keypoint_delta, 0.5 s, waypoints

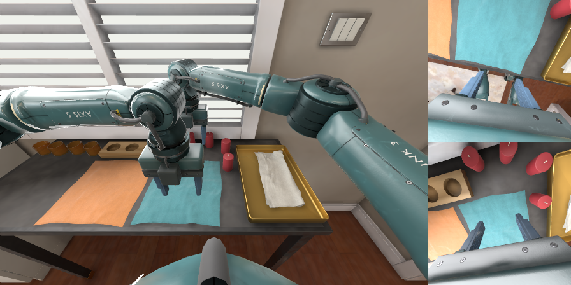R -74 293 386, 0 100 1, 100 0 0, 68. L -75 292 195, 1 100 0, 100 -1 0, 68. Base. Head 0 38. Camera 430, 0 62 79, 100 0 0

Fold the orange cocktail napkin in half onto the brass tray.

R501501501500499499500499500 L502500500498502501498500500 B499586500 E499500
